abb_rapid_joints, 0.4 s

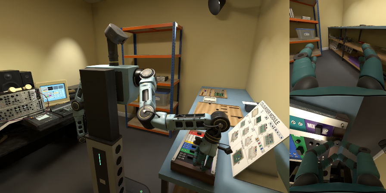R joints -54 14 95 86 52 -115 83, -152 -575 930, -5 26 -97, -98 -20 0, 14, tips 18 -16 131, 19 15 131, -19 6 127, -19 -7 127. L joints -9 34 -80 37 48 96 89, 204 261 733, 83 -54 10, -55 -83 4, 112, tips 19 66 131, 19 -66 131, -19 -66 131, -19 66 131. Torso joints 767. Base. Camera -730 -601 1401, 86 42 -28, 44 -90 -2
T_ROB_R: MoveAbsJ [-54.2,13.7,95.5,86.3,51.7,-115.2,82.8], vmax, fine, tool0;
T_ROB_R: g_MoveTo 14.3;
T_ROB_R: Set_thumb [18.2,-15.9,130.6];
T_ROB_R: Set_index [18.6,14.7,130.7];
T_ROB_R: Set_middle [-18.6,6.4,127.2];
T_ROB_R: Set_ring [-18.6,-6.8,127.3];
T_ROB_L: MoveAbsJ [-8.7,33.9,-79.6,36.9,47.9,96.3,88.8], vmax, fine, tool0;
T_ROB_L: g_MoveTo 111.7;
T_ROB_L: Set_thumb [18.6,66.1,131.1];
T_ROB_L: Set_index [18.6,-66.0,131.1];
T_ROB_L: Set_middle [-18.6,-66.0,131.1];
T_ROB_L: Set_ring [-18.6,66.1,131.0];
Set_torso [767.1];
Set_base [0.0,0.0,0.0];

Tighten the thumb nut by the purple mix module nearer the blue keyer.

T_ROB_R: MoveAbsJ [-49.0,12.3,104.1,83.7,57.7,-114.7,139.4], vmax, fine, tool0;
T_ROB_R: g_MoveTo 0.0;
T_ROB_R: Set_thumb [18.5,-7.1,128.2];
T_ROB_R: Set_index [18.6,2.5,125.4];
T_ROB_R: Set_middle [-18.6,2.8,126.3];
T_ROB_R: Set_ring [-18.6,-3.6,125.5];
T_ROB_L: MoveAbsJ [-8.7,34.2,-79.6,37.4,47.9,96.1,88.6], vmax, fine, tool0;
Set_base [0.1,0.0,0.0];
